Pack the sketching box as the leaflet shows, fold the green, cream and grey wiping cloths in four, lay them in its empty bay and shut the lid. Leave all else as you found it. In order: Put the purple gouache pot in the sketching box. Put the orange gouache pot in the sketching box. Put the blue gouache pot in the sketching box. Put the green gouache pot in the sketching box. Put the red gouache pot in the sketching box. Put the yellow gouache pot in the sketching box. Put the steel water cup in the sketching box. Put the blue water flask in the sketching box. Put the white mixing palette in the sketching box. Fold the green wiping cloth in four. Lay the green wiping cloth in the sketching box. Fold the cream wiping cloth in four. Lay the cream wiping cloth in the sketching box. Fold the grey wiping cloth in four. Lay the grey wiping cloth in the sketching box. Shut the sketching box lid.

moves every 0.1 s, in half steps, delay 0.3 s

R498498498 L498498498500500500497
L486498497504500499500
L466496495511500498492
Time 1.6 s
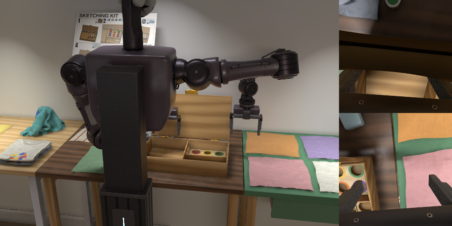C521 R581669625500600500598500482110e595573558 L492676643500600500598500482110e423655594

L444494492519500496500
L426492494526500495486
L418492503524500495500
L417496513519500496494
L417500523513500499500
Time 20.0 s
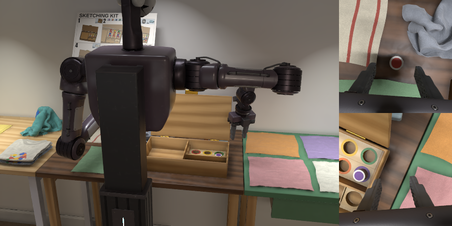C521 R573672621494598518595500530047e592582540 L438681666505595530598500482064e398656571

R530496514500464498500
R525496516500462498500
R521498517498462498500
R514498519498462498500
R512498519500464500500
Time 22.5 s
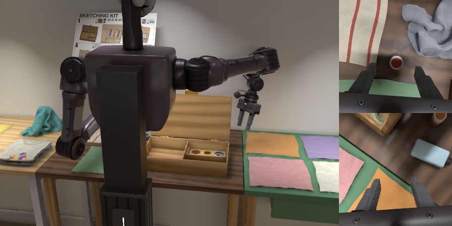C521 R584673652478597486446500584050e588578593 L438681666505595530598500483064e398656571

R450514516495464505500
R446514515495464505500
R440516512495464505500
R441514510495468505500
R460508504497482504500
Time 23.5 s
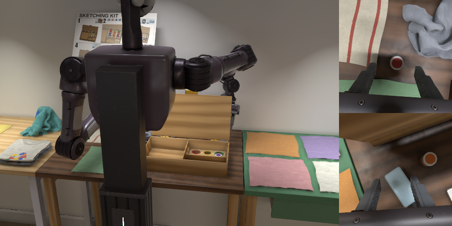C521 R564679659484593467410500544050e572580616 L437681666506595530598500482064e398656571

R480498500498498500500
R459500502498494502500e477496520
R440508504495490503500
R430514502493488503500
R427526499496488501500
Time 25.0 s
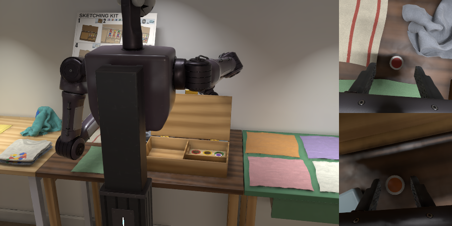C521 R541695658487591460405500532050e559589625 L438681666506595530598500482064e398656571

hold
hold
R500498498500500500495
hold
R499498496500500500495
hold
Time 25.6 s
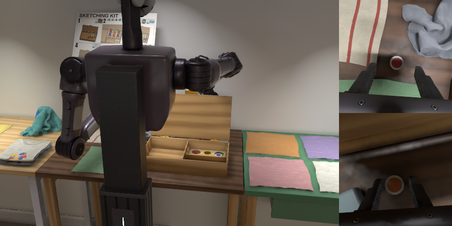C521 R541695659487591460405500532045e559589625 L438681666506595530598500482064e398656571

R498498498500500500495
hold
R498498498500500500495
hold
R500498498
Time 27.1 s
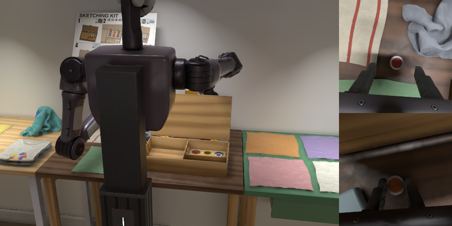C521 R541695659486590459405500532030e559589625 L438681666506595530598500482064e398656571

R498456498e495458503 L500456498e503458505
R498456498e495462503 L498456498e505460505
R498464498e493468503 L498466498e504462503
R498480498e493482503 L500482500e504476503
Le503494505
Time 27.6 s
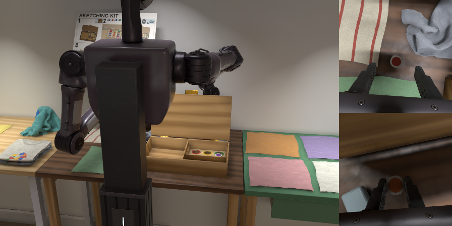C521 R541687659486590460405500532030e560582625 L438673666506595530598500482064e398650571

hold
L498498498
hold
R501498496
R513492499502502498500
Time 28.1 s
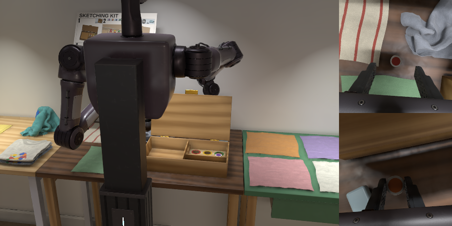C521 R541684659486590459405500531030e559578625 L438670667506595530598500482064e398645571

R533482501502506498500
R555474499502512500500
R574472497502518498500
R584476491504524499500
R587482486504528499500
R579486482505534497500
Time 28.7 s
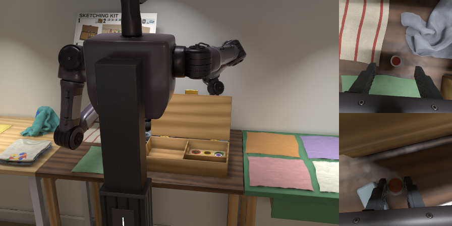C521 R548681659485591461407500536030e563576623 L437670667506595530598500482064e398645571

R565490483503536495500
R553492483503536495500
R546492483503536496500
R541490482503536496500
R537492479503538496500
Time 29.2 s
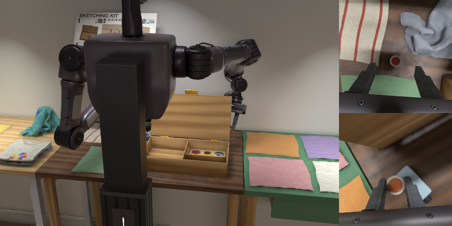C521 R569677656478593469419500559030e575574612 L438670666506595530598500482064e398645571

R529492478503538496500
R523494476503536496500
R517494479503536496500
R508494481503536496500
R504494480500536498500
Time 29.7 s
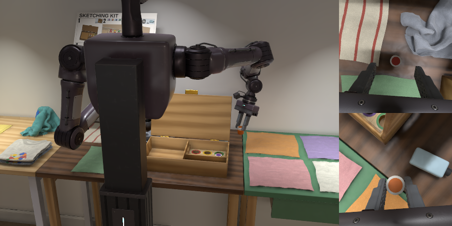C521 R581675652472594481444501583030e585574599 L438670666506595530598500482064e398645571

R502496480500538498500
R500496480500538498500
R499496475500536498500
R499496475500536498500
R497496475500536500500
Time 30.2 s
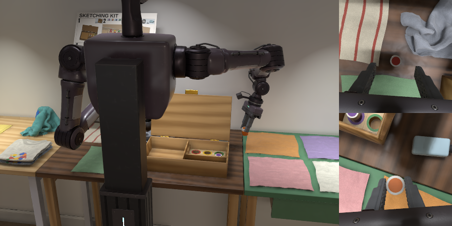C521 R585674646470595494481500598030e592574585 L438670666506595530598500482064e398645571

R497496475500536500500
R498496473500538498500
R497496475500538498500
R496496472500536500500
R496496472500536500500
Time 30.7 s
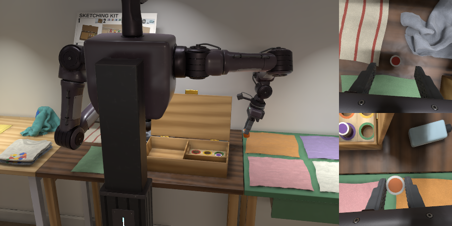C521 R585674639471596504516501599030e595574570 L438670666506595530598500482064e398645571

R495498474500538498500
R495498474500538498500
R493498474500536500500
R487498477500536500500
R480498479500536500500
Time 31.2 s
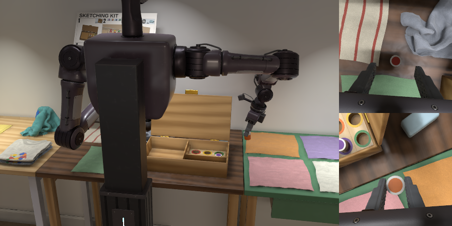C521 R585674633476596514550500587030e595573556 L438670666506595530598500482064e398645571

R472498480502536500500
R466498478502536502500e491502463
R459498479502538502500e491504467 Le502500502
R457498483502538500500e492502472
R452498484502536500500
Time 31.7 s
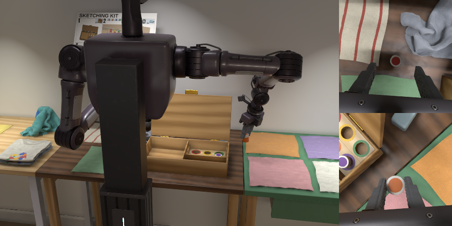C521 R581674627482596522577500564030e594572545 L438670666505595530598500482064e398645571

R449502481502536502500
R446500483502536500500
R442500484502536500500
R432504486504534501500
R419508489506532501500
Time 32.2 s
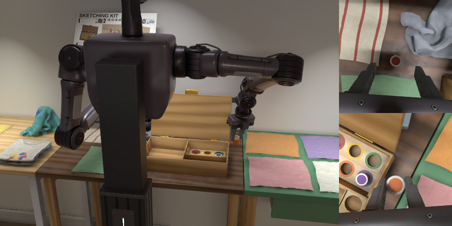C521 R569674622490595529594500533030e592572538 L438670666506595530598500483064e398644571

R412514492508530500500
R413520494508530500500
R429530497508526502500
R453540500510520500500
R475542501511514498500e498532547
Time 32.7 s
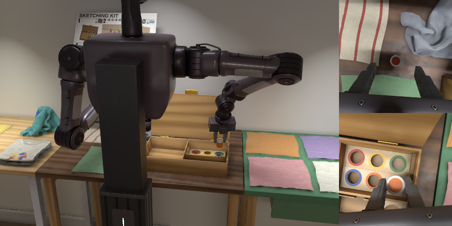C521 R550676619500594535600500501030e593573544 L438670666506595530598500483064e398644571

R490538500508508500500e496528528
R495524497504504501500e497518516
Re498506508
hold
hold
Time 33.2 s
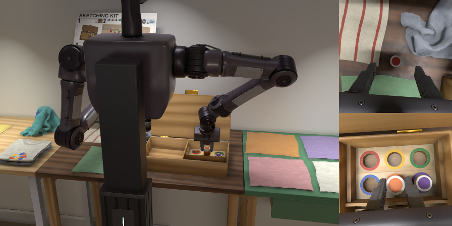C521 R538687619507591541599500483030e595580561 L438670667506595530598500483064e398645571

R498502500
R498506500
R498510498
R498510498
R498510498
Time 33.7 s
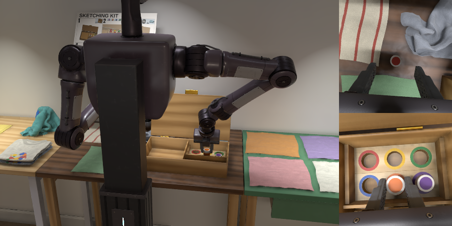C521 R538688619507591542598500482030e595581562 L438670666506595530598500482064e398645571

R496512497
R498512500
R498510500
R498508500
R498506500502500498500e498510500
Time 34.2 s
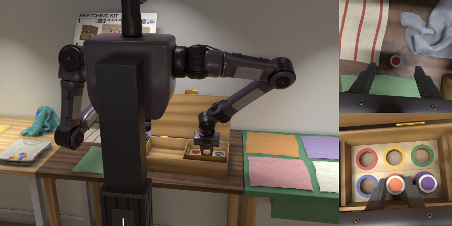C521 R538691619507591542598501483030e594583564 L438670666506595530598500482064e398645571

hold
hold
hold
R500500500500500500510
R500500500500500500507
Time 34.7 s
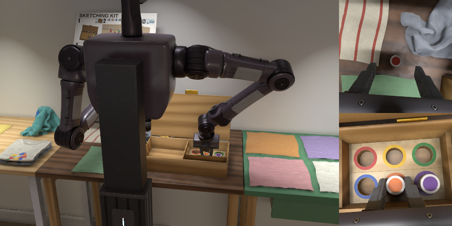C521 R538693619508590542598500483030e594584565 L438670666506595530598500482064e398645571

hold
hold
R498498500
hold
R498492498
R498484498
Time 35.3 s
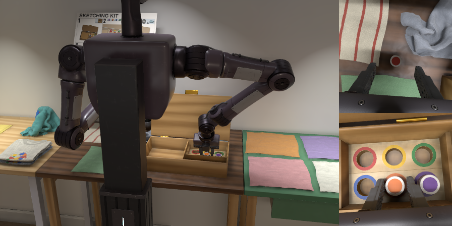C521 R538694619507590542598500483037e594584565 L438670666506595530598500482064e398645571

R496466497
R496442497
R498444498
R498470498
hold
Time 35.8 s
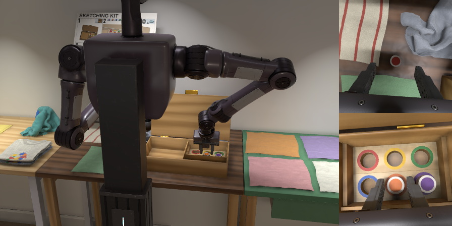C521 R538688619507590542598500483037e595582562 L438670666506595530598500482064e398645571

hold
hold
hold
hold
R496500499
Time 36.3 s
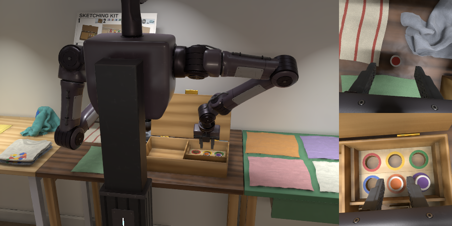C521 R538682619507590542598500483037e595579557 L438670666505595530598500482064e398645571

hold
hold
hold
R533486497494490501503
R570474498488480499507
R584470499486476499500
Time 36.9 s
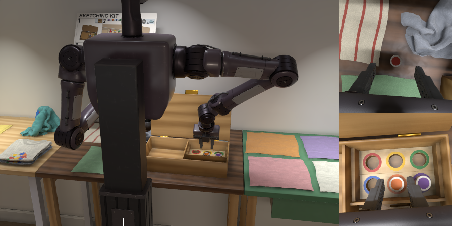C521 R538682619507590542598500483037e595579558 L438670666506595530598500482064e398645571

R584474501485474501505
R585478506485474501500
R583484511488474499500
R583486513490476498500
R585488516492478498500
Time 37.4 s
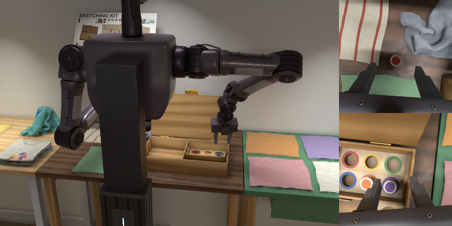C521 R557676620499595533600500503047e593571544 L438670666506595530598500482064e398645571

R584490520494478499500
R580492527495478497503
R567494543493476496500
R548496561493478496500
R531496576495486497500
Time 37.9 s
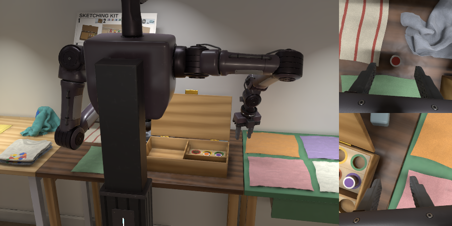C521 R581673624494597524597500525047e593570542 L438670666506595530598500482064e398645571

R519496584496492497500
R512498586498496498500e501514594
R512498586498496498500
R514496587498496498500
R509500584
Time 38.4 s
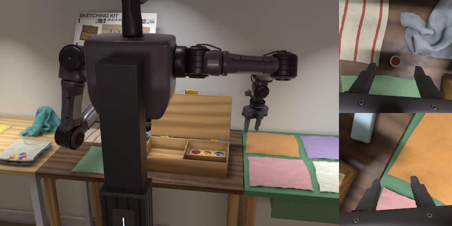C521 R592673644492598518592500539050e595575561 L438670667506595530598500482064e399645571

R490500584498508500500
R469504577500514498500
R447508568500516498500
R435508558500516498500
R427510554502514500500
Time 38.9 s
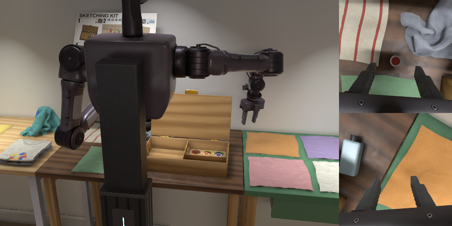C521 R594673666492599516592501539050e591578586 L438670666505595530598500482064e398645571

R426514550500512500500e463512558
R427518548500514500500e459512559
R428520548500516498497
R429530544500518498500
R435542537502518500500
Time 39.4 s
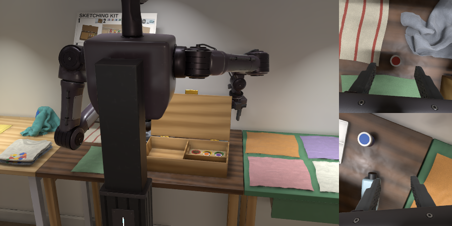C521 R575677684495599516597501525050e583582602 L438670666505595530598500483064e398645571

R451550527502514500500
R468554514500510500500
R485548505500506500500
R494536501
R498518498
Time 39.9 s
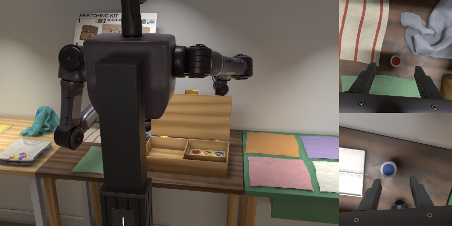C521 R559689695498599517600500510047e570590615 L438670667506595530598500483064e398645571

hold
hold
R499498496500500500495
hold
R498498498
hold
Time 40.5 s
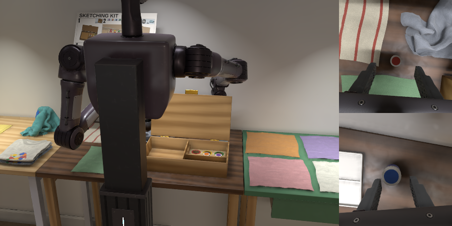C521 R558696696498599517600500508047e565594617 L438670666506595530598500482064e398645571

R498496498500500500495
R498496498500500498495
R498498498502500498495
R498498498502500500495
R499498496500500500495
R498498498500500500495
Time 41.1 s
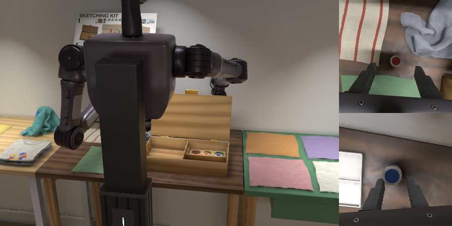C521 R558695696499599517600500508037e565594617 L438670666506595530598500482064e398645571

R498498498500500500495
R498498498500500500495
hold
R498498498500500500495
hold
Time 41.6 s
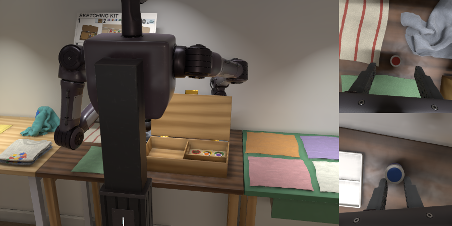C521 R558696696499598518600500508026e566594617 L438670666506595530598500482064e398645571

hold
hold
hold
hold
hold
R498496498500500500518
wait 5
R500498500502502500500
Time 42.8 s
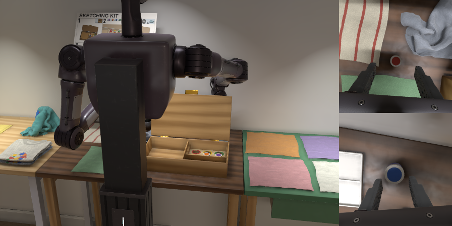C521 R558695696499598517600500508044e566594617 L438670666506595530598500482064e398645571

R499498506506504499500
R498498512508506500500
R497498516510508500500
R495498515512510501500
R496498511510508500500
R499498506
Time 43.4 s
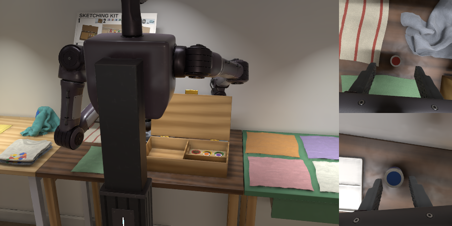C521 R558695698499598522600500504044e566595616 L438670666506595530598500482064e398645571

R498496502502502500500
hold
R498498498
R500498498500500500495
hold
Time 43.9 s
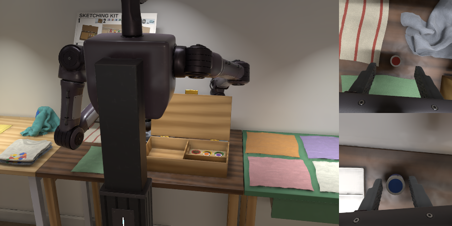C521 R557695701500596527600500499044e567596615 L438670666506595530598500482064e398645571

hold
hold
R496498497500500500495
hold
R498498498500500500495
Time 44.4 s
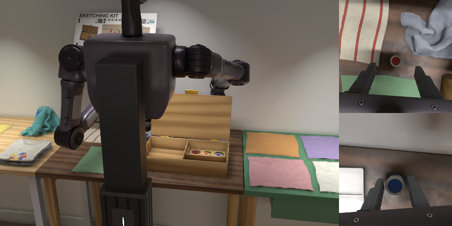C521 R558695701500596527600500499039e567596615 L438670666506595530598500482064e398645571

hold
R498498498500500500495
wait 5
R501476496500498500500
R504454493498496500500
R517436485494492499500e519462498
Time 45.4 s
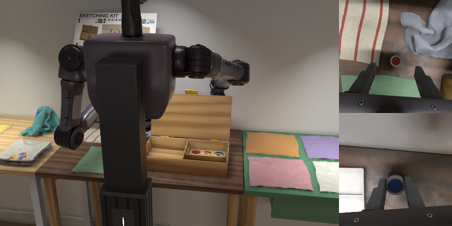C521 R557695701500596527600500499030e567596615 L438670666506595530598500482064e398645571

R532430476492488498500e524456493
R550442466492486500500e528466481
R565464454492482500500e530476474
R570478447494482499500e533478468
R569482443496484499500
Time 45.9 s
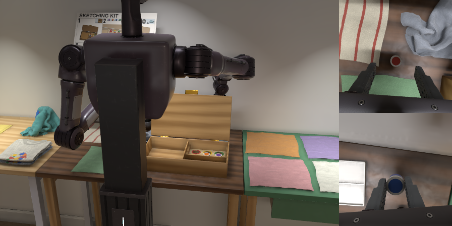C521 R561683698499597524600500505030e573588612 L438670666506595530598500482064e398645571

R569484443498486500500
R567488443498488500500
R564490440498488500500
R561490435498488500500
R550490427498488500500
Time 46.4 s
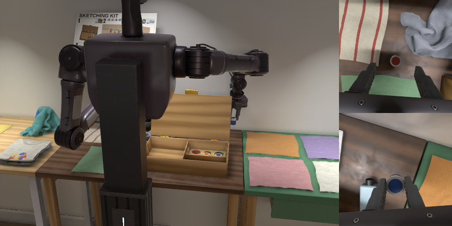C521 R581677684496598519598500521030e583582601 L438670666506595530598500482064e398645571

R533492419498488500500
R510492414
R490492412500502500500
R480494410500506500500
R480496410500506500500
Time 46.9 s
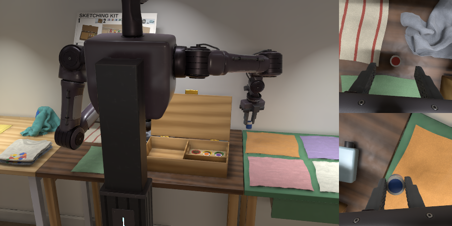C521 R596675665494598517595500532030e591579585 L438670666506595530598500482064e398645571

R482496410500506500500
R480496412500508500500
R473498415500512500500
R464498421500516500500
R444498437502520500500
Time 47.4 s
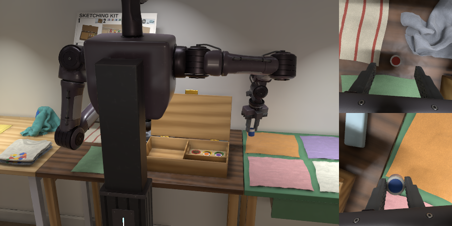C521 R592674641495598517596500528030e595575561 L438670666506595530598500482064e398645571

R426498454502522500500
R415500466502520502500
R411500477502518500500
R410502483502518500500
R410502489504518501500
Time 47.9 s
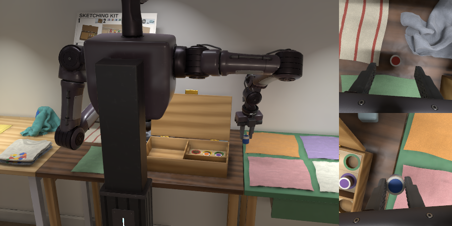C521 R582673623498598519599499514030e593570544 L438670666506595530598500482064e399645571

R411502494504516501500
R408502499504514501500
R407504503504512501500
R409508505504510499500e501532594
R410512508504512499500e493536611
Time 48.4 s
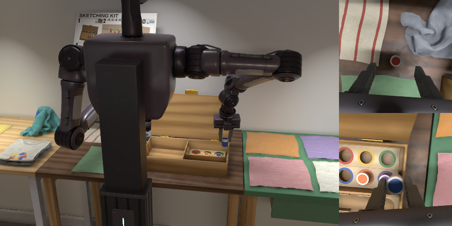C521 R555674618501598521600500495030e594572549 L438670666506595530598500483064e398645571

R418518511504512499500
R433534506504508501500
R456546505
R475544501502500500500
R488534499502500500500
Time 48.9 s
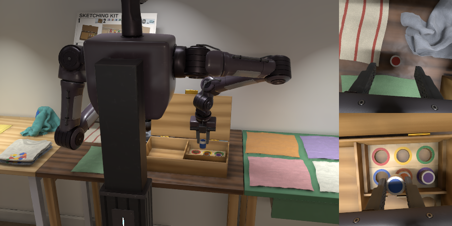C521 R531678620504597525599500484030e593583575 L438670667505595530598500483064e398645571

R494518499
hold
hold
hold
R498502498
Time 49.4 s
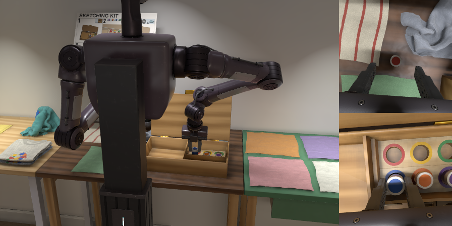C521 R525688621505596527598500482030e590590583 L438670666506595530598500482064e398645571

R498506498
R498510498
R498510500502500498500
R498510500
R498510500
